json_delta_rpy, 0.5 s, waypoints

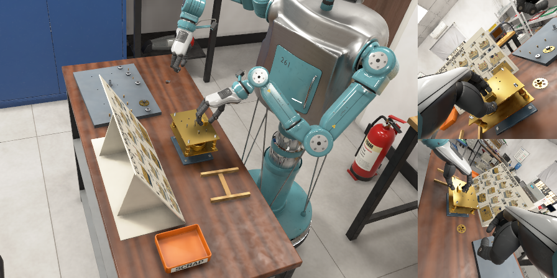R 406 -287 1033, 0 0 -100, 91 42 0, 7, tips 17 31 106, 18 63 108, 6 44 74. L 459 -77 972, 23 -11 -97, -93 28 -25, 26, tips 15 -30 123, 21 -71 126, 4 -71 125. Base. Camera 1267 646 1892, -55 -48 -68, -73 67 12

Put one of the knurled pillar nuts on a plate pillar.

{"right": {"position": {"x": 0.1, "y": -0.1, "z": 0.0}, "rotation": {"roll": 0.0, "pitch": -0.1, "yaw": -0.1}, "thumb": {"thumb_x": 0.1, "thumb_y": -0.6, "thumb_z": 0.0}, "index": {"index_x": 0.0, "index_y": -0.1, "index_z": -0.1}, "middle": {"middle_x": 0.0, "middle_y": -0.3, "middle_z": -0.6}}, "left": {"position": {"x": -0.8, "y": 0.0, "z": -3.9}, "rotation": {"roll": 0.2, "pitch": 0.1, "yaw": 0.0}, "grip": 0.36, "thumb": {"thumb_x": 0.5, "thumb_y": 8.1, "thumb_z": 1.3}, "index": {"index_x": 0.0, "index_y": -0.6, "index_z": 0.1}, "middle": {"middle_x": 0.1, "middle_y": -0.6, "middle_z": 0.1}}, "base": {"forward": -0.1, "left": -0.2, "turn_left": 0.0}}
